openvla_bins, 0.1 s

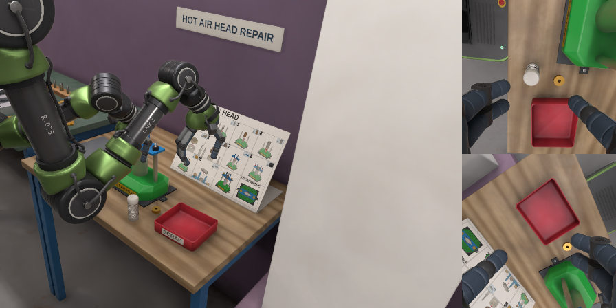R -85 6 950, -11 88 46, -88 13 -46, 68, tips 0 -43 145, 12 42 147, -12 42 147. L -286 24 1007, -10 88 46, 59 -32 74, 62, tips 0 41 146, 12 -39 147, -12 -39 147. Base. Camera 706, 10 -88 -46

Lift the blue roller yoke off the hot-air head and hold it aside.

128 128 128 128 128 128 138 128 128 128 128 128 128 128 128 128 126 112 135 128 128 128 141 128 128 128 128 128 128 128 128 128 128 128 128
